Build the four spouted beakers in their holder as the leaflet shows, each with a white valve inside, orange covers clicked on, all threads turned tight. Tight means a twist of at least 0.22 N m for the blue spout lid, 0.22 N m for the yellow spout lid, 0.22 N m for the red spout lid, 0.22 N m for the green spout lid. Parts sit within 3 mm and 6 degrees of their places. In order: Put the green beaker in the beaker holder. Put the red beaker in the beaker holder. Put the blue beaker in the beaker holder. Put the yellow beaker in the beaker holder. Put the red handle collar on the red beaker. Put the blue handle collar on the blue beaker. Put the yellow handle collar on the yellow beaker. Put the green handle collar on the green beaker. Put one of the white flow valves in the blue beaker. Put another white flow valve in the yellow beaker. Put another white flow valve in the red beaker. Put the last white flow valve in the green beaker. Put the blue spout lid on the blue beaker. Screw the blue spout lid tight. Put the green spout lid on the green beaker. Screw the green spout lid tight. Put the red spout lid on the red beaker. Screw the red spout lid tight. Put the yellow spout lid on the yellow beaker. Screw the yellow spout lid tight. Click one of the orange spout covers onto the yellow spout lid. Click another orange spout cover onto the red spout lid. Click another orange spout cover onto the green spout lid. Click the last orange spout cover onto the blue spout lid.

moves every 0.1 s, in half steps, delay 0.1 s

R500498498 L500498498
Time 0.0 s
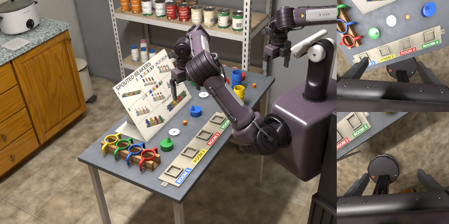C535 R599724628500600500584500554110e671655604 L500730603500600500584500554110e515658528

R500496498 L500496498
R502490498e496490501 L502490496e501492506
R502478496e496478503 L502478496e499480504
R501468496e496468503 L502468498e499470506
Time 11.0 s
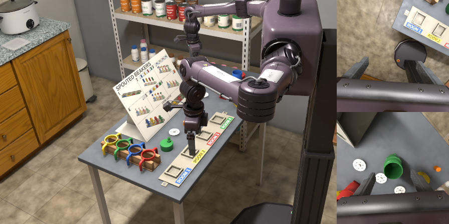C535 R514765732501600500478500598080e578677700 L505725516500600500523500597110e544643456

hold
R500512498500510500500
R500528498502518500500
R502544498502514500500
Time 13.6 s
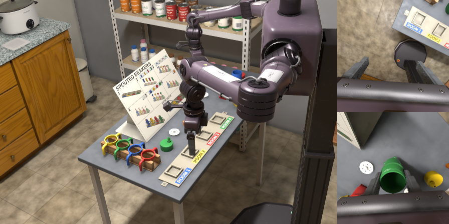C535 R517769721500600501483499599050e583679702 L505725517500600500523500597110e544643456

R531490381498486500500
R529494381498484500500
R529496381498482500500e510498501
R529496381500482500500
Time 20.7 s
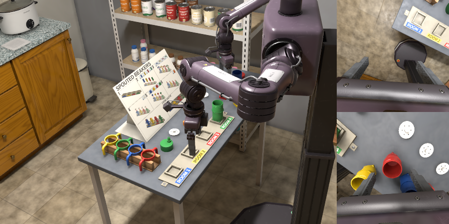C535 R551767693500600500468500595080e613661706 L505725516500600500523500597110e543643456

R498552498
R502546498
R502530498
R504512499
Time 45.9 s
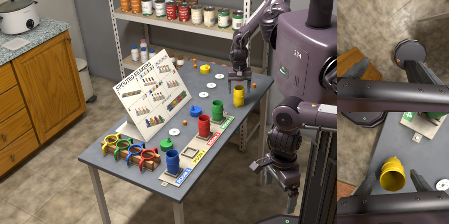C535 R567778673500600500400500506080e610648668 L561725450500600500470500595110e625643417

hold
R502498500500500500466
hold
hold
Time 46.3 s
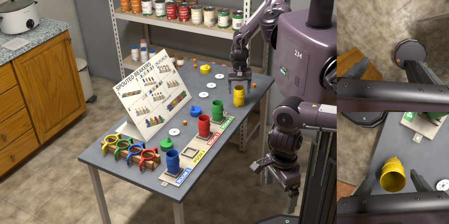C535 R567778673500600500400500506080e610648668 L561725450500600500470500595110e625643417

hold
hold
hold
hold
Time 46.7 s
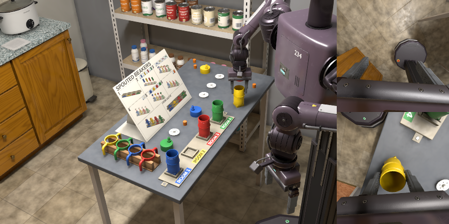C535 R567778673500600500400500506051e610648668 L561725450500600500470500595110e625643417

hold
hold
R502500500500500500494
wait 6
R502476498
R500448498500502500500
R493416493500508500500
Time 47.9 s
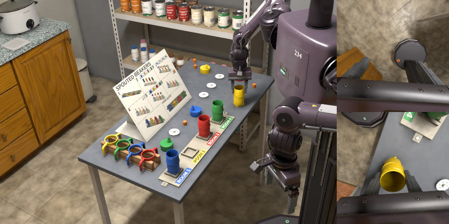C535 R567774673500600500400500506051e613644667 L561725450500600500470500595110e625643417

R484394486500514500500e538456473
R461392473500518500500e527470479
R439406458500520500500
R416434445498522500500
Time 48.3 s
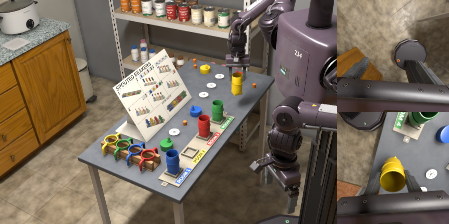C535 R560753668500600501402500517051e617637663 L562725450500600500470500595110e625643417

R401462437498524500500
R396484428500524500500e414540542
R401494421500524500500e404548538
R411494410500526502500
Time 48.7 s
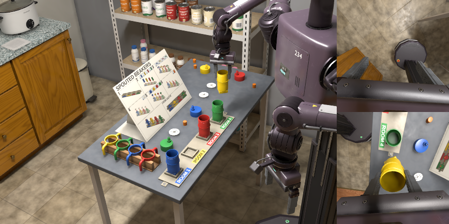C535 R539746654500600500406500534051e600644670 L561725450500600500470500595110e625642417

R421494403500528502500
R430494396500528500500
R435494391500528500500
R442496386500528500500
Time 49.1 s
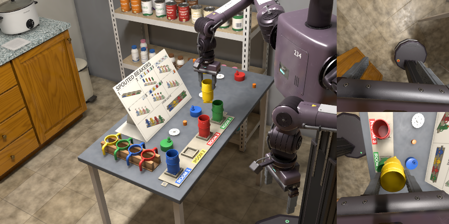C535 R521745632500600500415500553051e574653672 L561725450500600500470500595110e625643417

R448496385498528502500
R452498383498526502500
R456504384500524500500e377534440
R458522386500524500500e382524427
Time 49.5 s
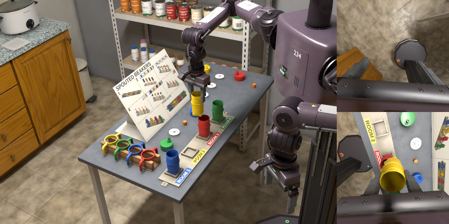C535 R509745607500600500428500569051e548662663 L561725450500600500470500595110e625643417

R459542394500522502500e395510420
R470572418500520500500e418514427
R479588445500518502500e445528441
R492582471498514502500e471530462
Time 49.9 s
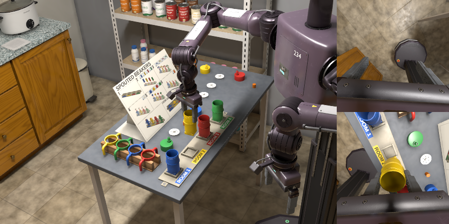C535 R501757586500600501440499580051e530666647 L561725449500600500470500595110e626643417

R499560492498508502500e487524478
R504532502
hold
hold
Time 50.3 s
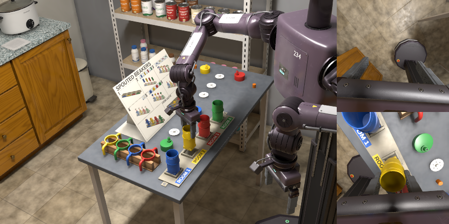C535 R500768583500600500444499583051e528669645 L561725450500600500470500595110e626643417

hold
R500514500500502498500
R500528498
R502528500
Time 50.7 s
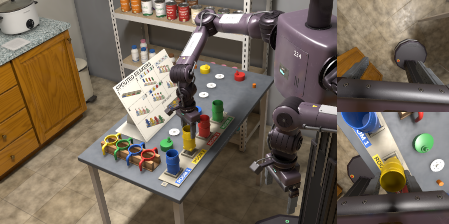C535 R500769583500600500444500583051e528670644 L561725450500600500470500595110e625643417

R502522502
R502520502
R502516500
R502508500
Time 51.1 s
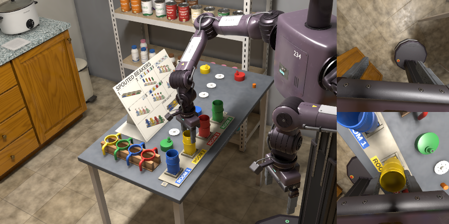C535 R500775583500600500445500583051e527673643 L561725450500600500470500595110e626643417

hold
hold
R502502500500500500515
hold
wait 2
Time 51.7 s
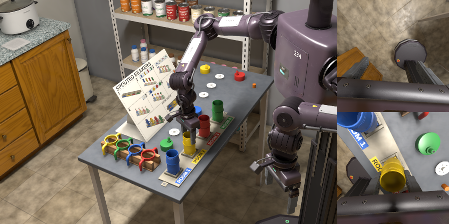C535 R500776583500600500445500583051e527673643 L561725450500600500470500595110e625643417

hold
R502498502
hold
hold
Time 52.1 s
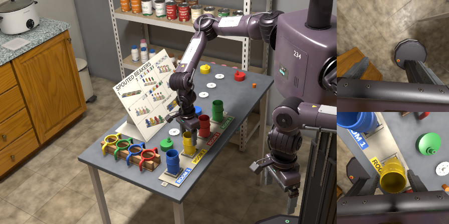C535 R500777583501600500445500583066e527673642 L561725450500600500470500595110e625643417

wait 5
R502498502
hold
hold
hold
R502476500
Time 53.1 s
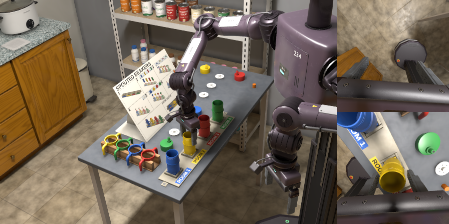C535 R500776583500600500445500583066e527673643 L561725450500600500470500595110e625643417

R500448500500500500510
R492418499498502500500
R478406495500504500500
R441444487500514500500
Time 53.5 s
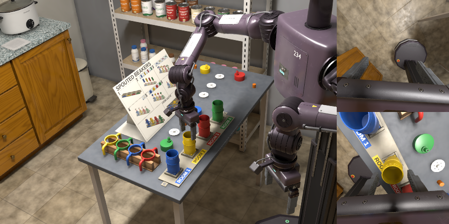C535 R498763583500600500445500584066e528668645 L561725450500600500470500595110e625643417

R400496475500524500500e454498436
R381528469500530500500
R381538469500532500500
R393544472502532500500
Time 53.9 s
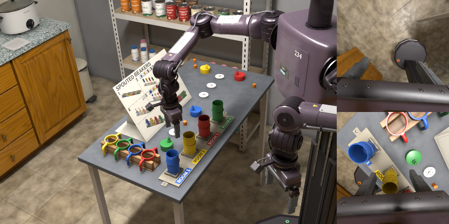C535 R480761578500600500459500591076e521668634 L561725450500600500470500595110e625643417

R402544476502530502500e466516387
R426538483499522504500e474512400
R449532490499514504500
R476522497
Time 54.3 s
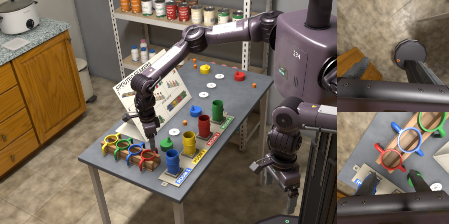C535 R457772572501600500480500598076e513673609 L561725449500600500470500595110e626643417

hold
hold
hold
hold
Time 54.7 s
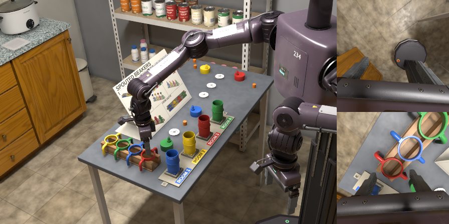C535 R455774572500600500482500598076e513674607 L561725450500600500470500595110e626643417

hold
hold
R504500502
hold
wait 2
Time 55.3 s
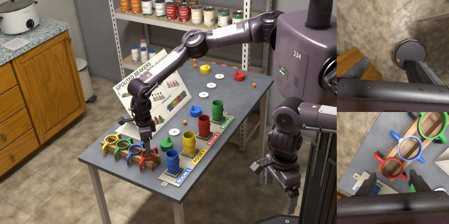C535 R455774572500600500482500598076e513674607 L561725450500600500470500595110e626643417

R504510501
R504526499
R504538499
R502540498
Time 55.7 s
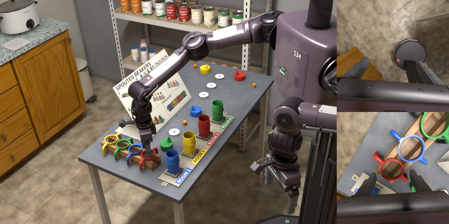C535 R455778572500600500482500598076e513676606 L561725450500600500470500595110e626643417

R502534500
R504522501
R504510502
hold
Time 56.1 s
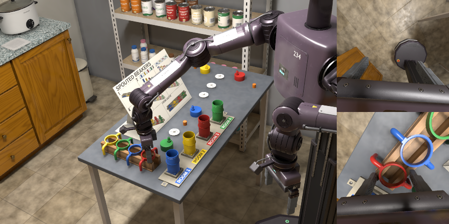C535 R455785571500600500482500598076e514681601 L561725449500600500470500595110e626643417

hold
R504498502500500500480
hold
hold
hold
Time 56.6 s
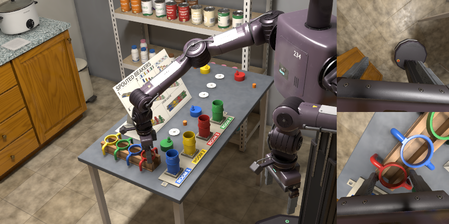C535 R455785571500600500482500598076e514681601 L561725450500600500470500595110e626643417

hold
hold
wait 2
R504498502500500500494
R504494502
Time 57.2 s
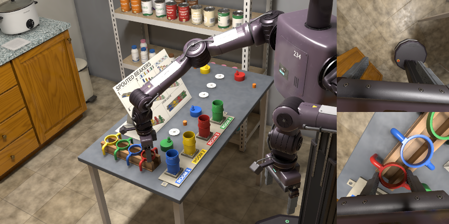C535 R455785571500600500482500598061e514681600 L561725450500600500470500595110e626643417

R504476502
R504450502
R508418503
R515398510
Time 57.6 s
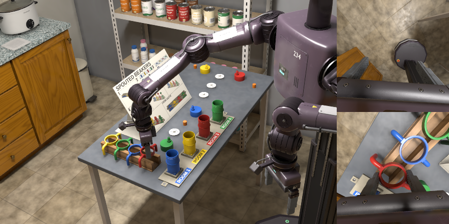C535 R455775571500600500482499598061e513675607 L561725449500600500470500595110e626643417

R541402527
R571422545
R589442558500498500500e535464607
R599458565e546456603
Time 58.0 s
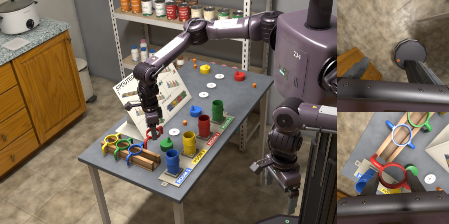C535 R465758578499600500481499598061e516668623 L561725449500600500470500595110e626643417

R606468568500498498500e551464593
R609474566e563480591
R607476566498498498500e568490583
R605476566
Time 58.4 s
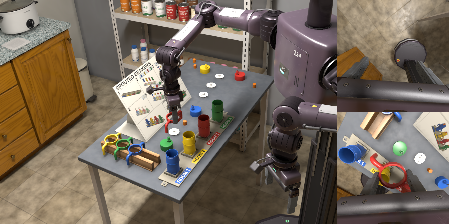C535 R490750594499600500480500598061e533660651 L561725450500600500470500595110e626643417

R606486568500498498500
R606500568
R593530558500498498500
R577558546
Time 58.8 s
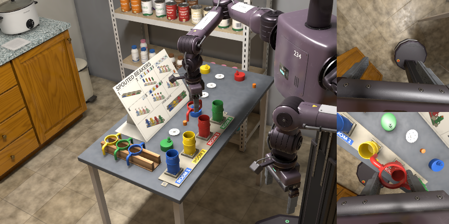C535 R512751608499600500478500598061e553660665 L562725450500600500470500595110e625643417

R547564528500498498500
R519554512
R506532503
hold
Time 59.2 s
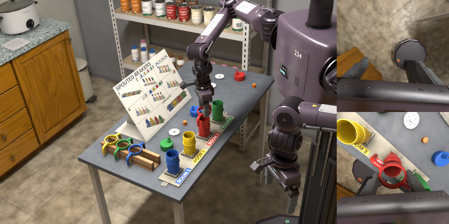C535 R518762612501600500477500597061e556661667 L561725450500600500470500595110e625643417

R504500501
hold
R504500501
R500512498
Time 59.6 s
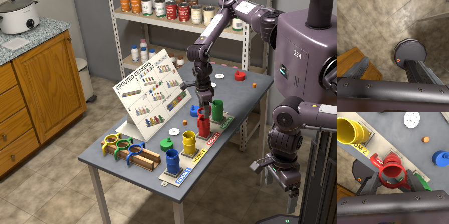C535 R519763612500600500477500597061e556661667 L561725450500600500470500595110e625643417

R499528496
R500536498
R500534500500498502500
R502534500
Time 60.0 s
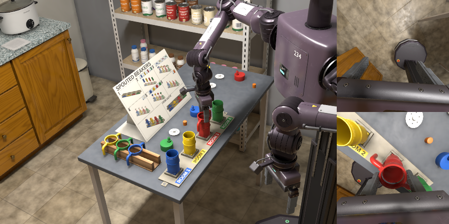C535 R518769612501600500477500597061e553662665 L561725450500600500470500595110e625643417

R504532501
R504530501
R502528500
R502518500
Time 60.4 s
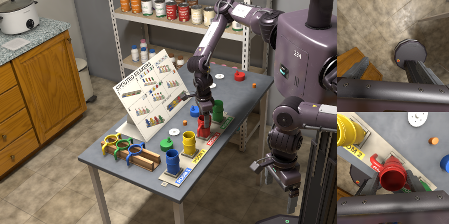C535 R518777612500600500477500597061e550665664 L561725450500600500470500595110e625643417

hold
R502500500
hold
R502500500500500500512
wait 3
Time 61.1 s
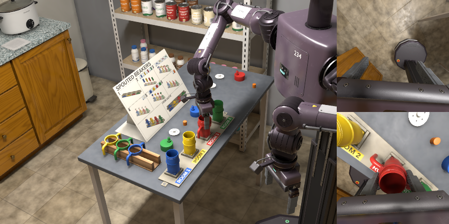C535 R518778612500600500477500597064e550665663 L561725450500600500470500595110e625643417

hold
hold
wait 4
R500498498
hold
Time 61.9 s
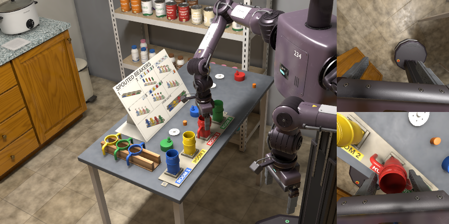C535 R518778612500600500477500597073e550665663 L561725450500600500470500595110e625643417

hold
hold
R502478500
R502454500500500500503
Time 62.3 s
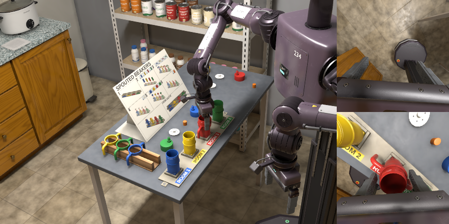C535 R518776611500600500477500597073e550664664 L561725450500600500470500595110e625643417

R502426500
R497408494500496500500
R474426464500478500500
R450458433500456500500
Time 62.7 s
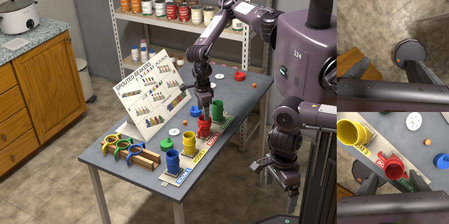C535 R516760608500600500470500595076e553662665 L562725450500600500470500595110e625643417

R436486419502440500500e403506439
R436500417502432500500e406502432
R439506422500428500500e418502429
R447508425500426500500
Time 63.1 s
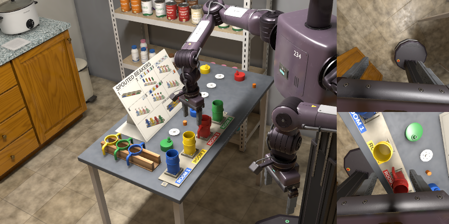C535 R501759590500600500428500569076e533663651 L561725449500600500470500595110e625643417

R447508427500428500500
R445508427500430500500
R443512424498434502500
R445516427498440502500
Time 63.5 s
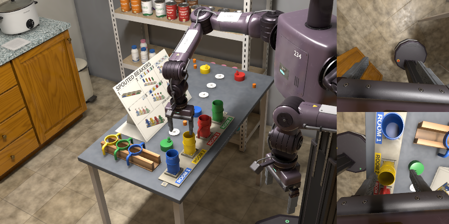C535 R489761574500600500403500523076e520664634 L561725450500600500470500595110e626643417

R458520446500456500500
R474518466500474502500
R490510487500488502500
R500502500
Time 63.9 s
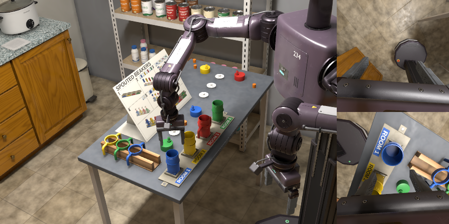C535 R482765565500600500400500499076e516666624 L561725449500600500470500595110e626643417

hold
hold
R500500502
hold
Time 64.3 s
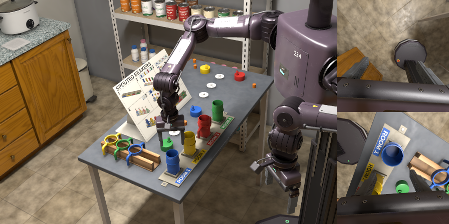C535 R482765565500600500400500499076e516666624 L561725450500600500470500595110e626643417

B501497501
B505488505
B510476511
B515464517
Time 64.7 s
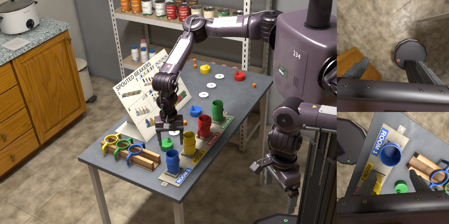C535 R479765566499600501400499498076e511666626 L561725452500600501468499595110e624643421

B519455521
B523448524
B525444526
B525444526
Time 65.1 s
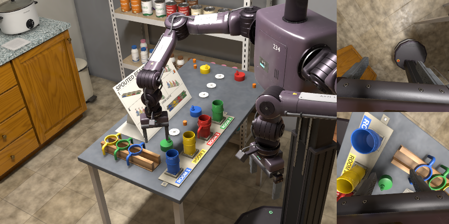C535 R461766575500600500400500491076e490666636 L550725467500600500462500592110e617642440

B523447525
B521453523
B517460519
B513470514
